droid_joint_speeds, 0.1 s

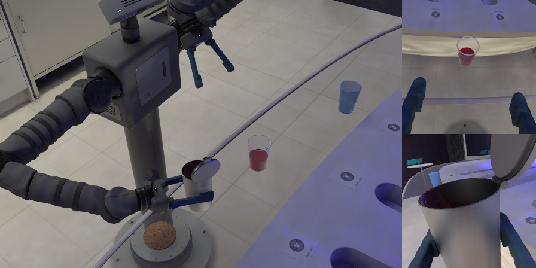R joints 20 92 -35 118 -9 34 -115, 497 -278 143, 53 83 -16, 85 -52 7, 79. L joints 133 32 -78 142 -113 105 -115, 332 49 280, 62 -17 -77, -26 -96 0, 124. Camera 989 -936 1063, -45 61 -66, 82 57 -4

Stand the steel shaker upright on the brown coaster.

[0.12, 0.49, -0.60, -0.23, 0.41, 0.85, -0.82, 0.55, 0.00, 0.00, -0.01, 0.00, 0.00, 0.00, 0.00, 0.00]
